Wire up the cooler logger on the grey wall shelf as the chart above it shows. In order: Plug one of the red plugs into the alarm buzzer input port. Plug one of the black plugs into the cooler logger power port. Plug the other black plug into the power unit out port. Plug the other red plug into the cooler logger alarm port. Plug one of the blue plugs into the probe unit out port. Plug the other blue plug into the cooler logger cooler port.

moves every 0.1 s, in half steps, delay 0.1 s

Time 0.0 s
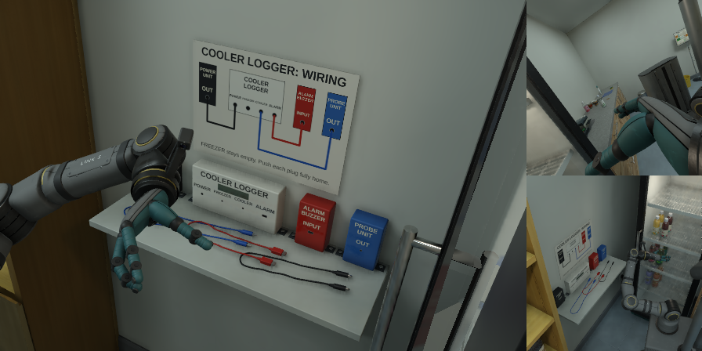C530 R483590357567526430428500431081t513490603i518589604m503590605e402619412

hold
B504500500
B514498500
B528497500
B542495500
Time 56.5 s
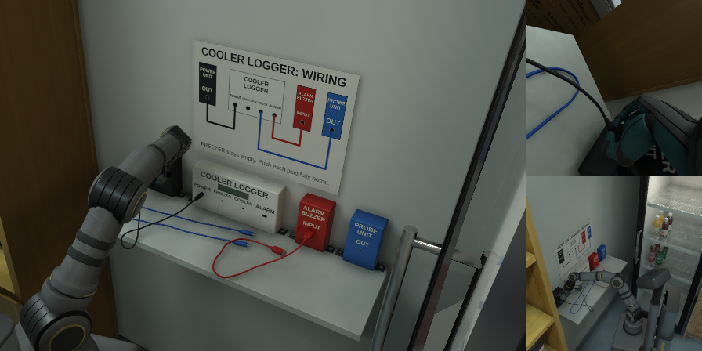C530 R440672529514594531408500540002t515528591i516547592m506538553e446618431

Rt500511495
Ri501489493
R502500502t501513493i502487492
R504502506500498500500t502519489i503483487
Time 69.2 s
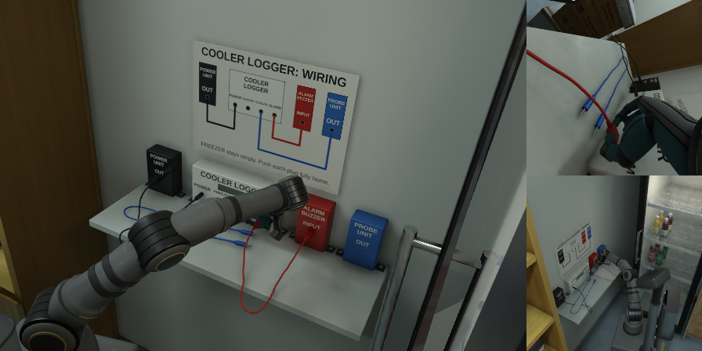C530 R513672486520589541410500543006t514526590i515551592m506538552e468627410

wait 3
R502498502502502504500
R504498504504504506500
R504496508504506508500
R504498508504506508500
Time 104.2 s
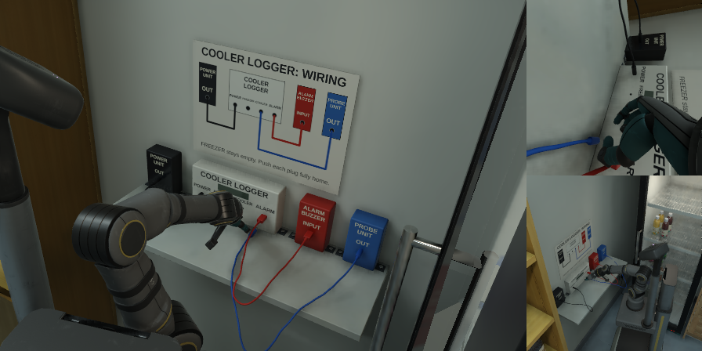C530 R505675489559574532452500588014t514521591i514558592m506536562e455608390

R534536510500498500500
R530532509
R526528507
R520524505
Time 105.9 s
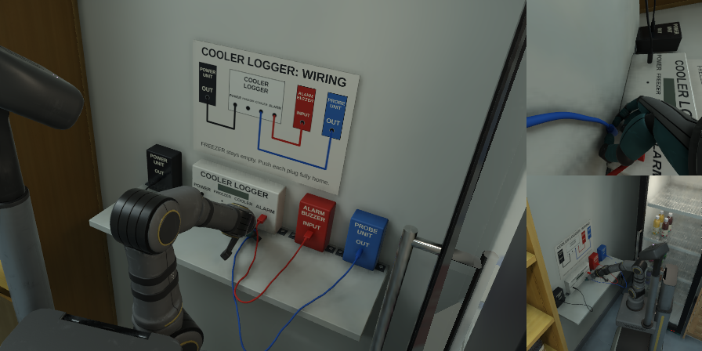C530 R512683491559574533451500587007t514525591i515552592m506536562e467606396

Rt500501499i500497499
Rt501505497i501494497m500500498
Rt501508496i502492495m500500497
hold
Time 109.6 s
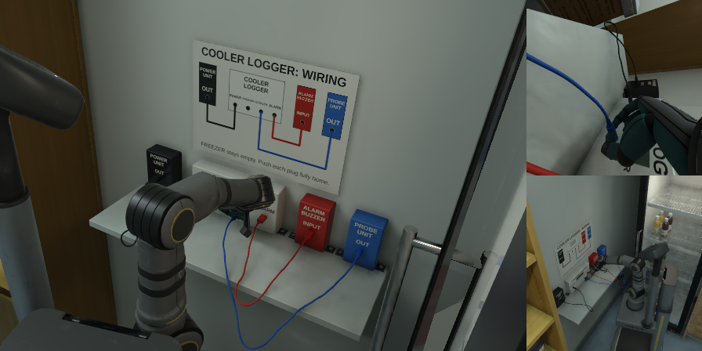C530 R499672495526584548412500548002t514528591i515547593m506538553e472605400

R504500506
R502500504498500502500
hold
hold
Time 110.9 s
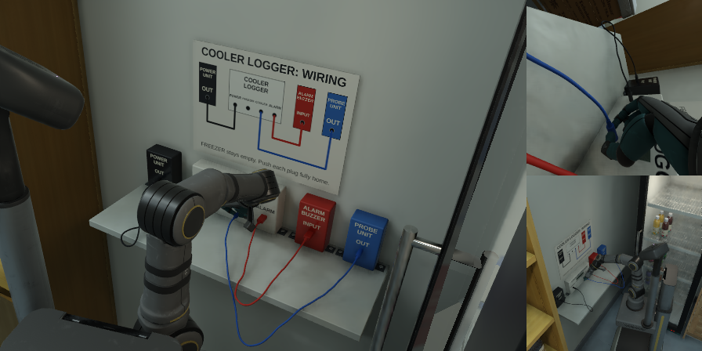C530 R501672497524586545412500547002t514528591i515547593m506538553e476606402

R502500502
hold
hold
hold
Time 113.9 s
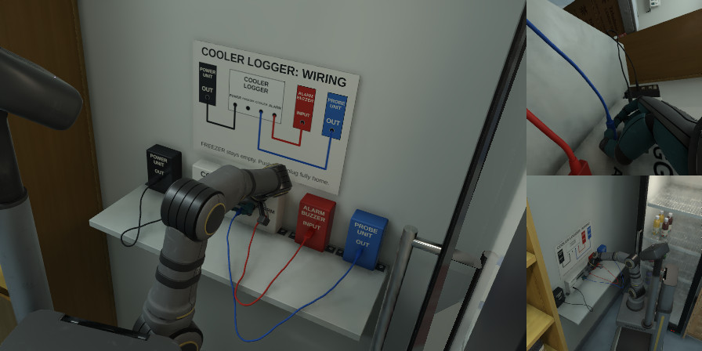C530 R502672501516586548405499532001t518529590i516547592m506538553e484607409

Rt500499500i500501500
hold
R504502502t500498500i500502500
Rt500497500i500502500
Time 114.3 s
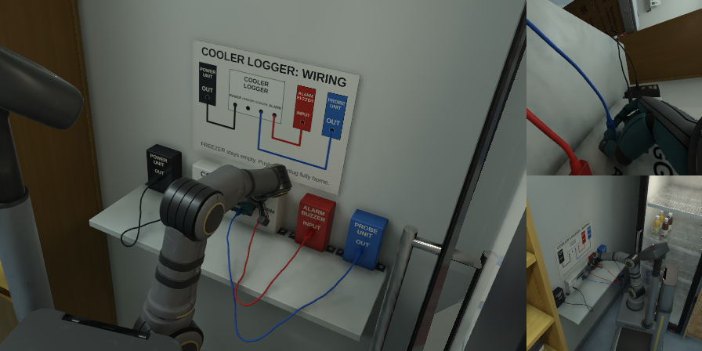C530 R502672501516586548405500532003t518528590i516549592m506538553e483607408

Rt499493501i499506499m500500501
Rt498491501i499511499m500499505
Rt497495500i499508499
Rt497498500i499504500m500500505
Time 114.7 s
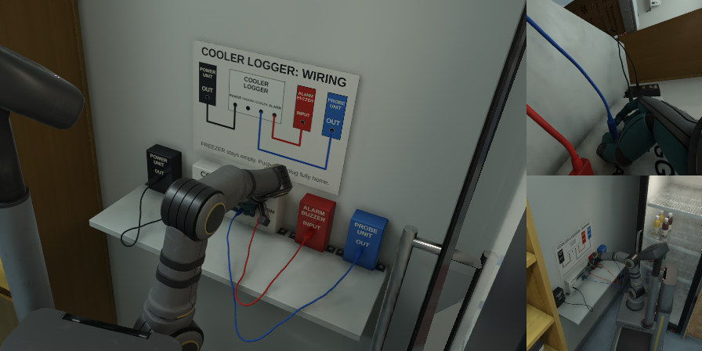C530 R503673501516586548405500532012t517522591i515555592m506537554e483607408

R500496500m500500505
R498486498500502500500m500500504
R496470494498504500500m500500503
R491448480494512502500
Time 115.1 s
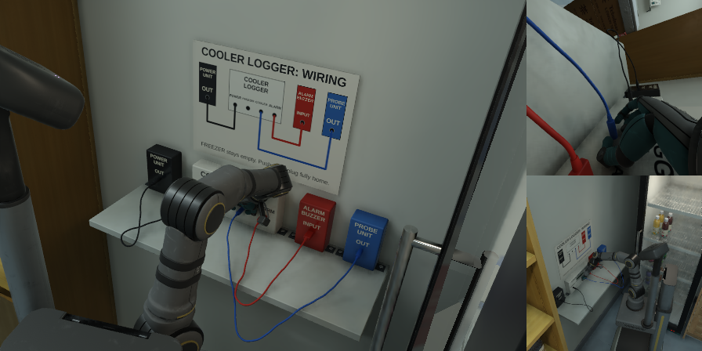C530 R502672501516586548405500532016t515520591i514560592m506537561e483607408

R482430465490520504500
R472416447486530507500
R465412434484538509500
R461412426481544511500
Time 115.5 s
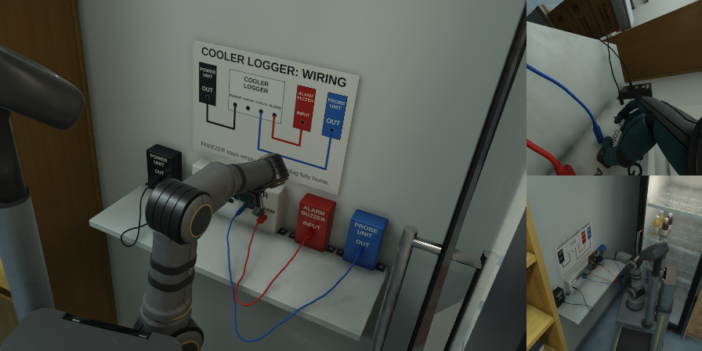C530 R500663497519588543408500540016t514520591i514560592m506537562e477606403

R459418424479546513500t499497500i500502500e407506440
R461426428481544515500t499492500i499508500
R463436434483540515500t499488503i499513503
R468448445485534513500t499487507i499514508
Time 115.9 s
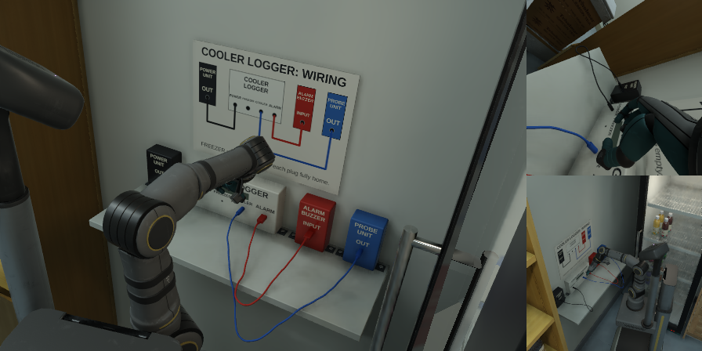C530 R495650485522593530420499560020t514516591i514562592m506537562e463606393

R476458453488528509500
R484468465492522508500
R489478475494514506500t500497502
R495486486496508504500
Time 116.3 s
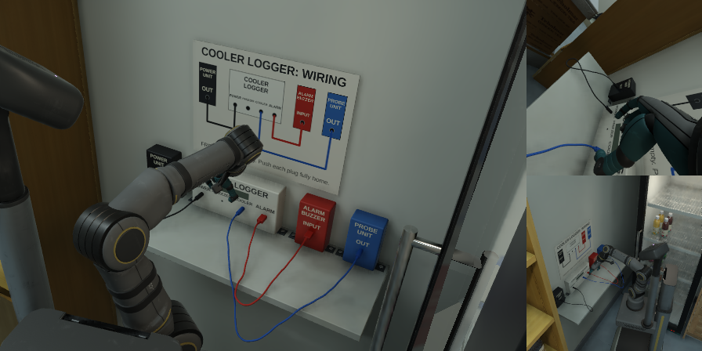C530 R490643476520596520431500573040t513504597i513576600m506537562e455608388

hold
R500498498
hold
hold
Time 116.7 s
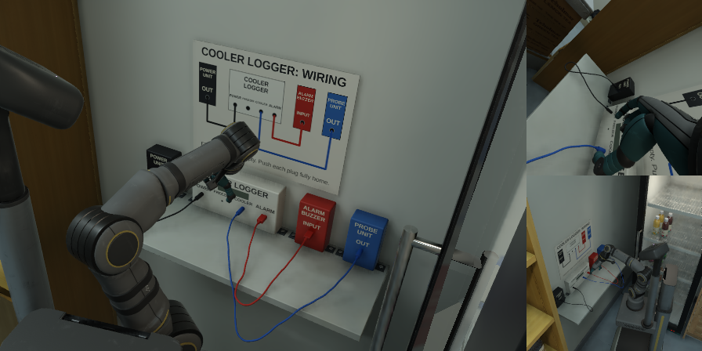C530 R489642474520596518434500575042t513502599i513576600m506537562e453609387

hold
hold
hold
hold
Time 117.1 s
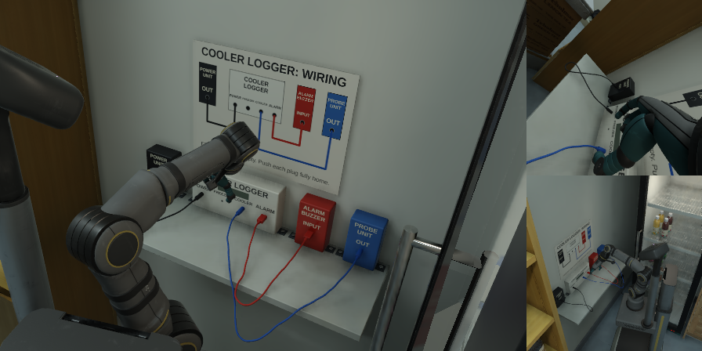C530 R489642474520596518434500575042t513502599i513576600m506537562e453609387

hold
hold
hold
hold
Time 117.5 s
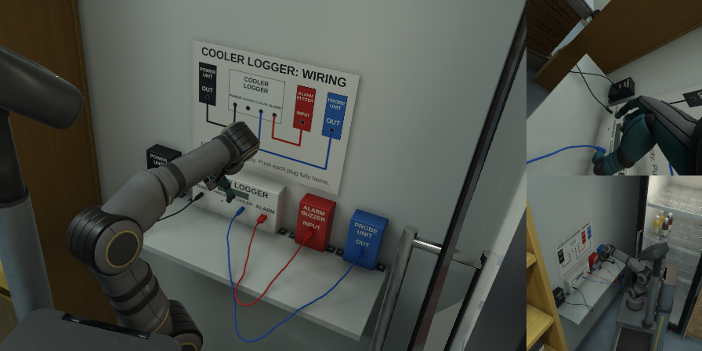C530 R489642474520596518434500575042t513502599i513576600m506537562e453609387

done
